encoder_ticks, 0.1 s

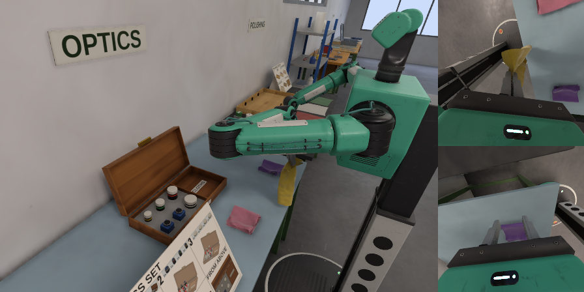R joints 93 78 -124 116 -98 56 -52, 432 -412 138, 1 14 -99, -100 0 -1, 50. L joints 81 27 -96 132 -83 83 -15, 285 52 256, -34 0 -94, 83 -47 -31, 3. Torso joints 771. Base. Camera 155 1039 829, 38 -79 -48, -88 -46 6
3106,2935,635,3366,935,2687,1455,50,2973,2356,951,3544,1101,2989,1879,3,771,0,0,2048

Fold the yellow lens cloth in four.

3106,2936,635,3366,935,2687,1454,50,2958,2346,943,3555,1109,2977,1989,0,771,0,0,2048
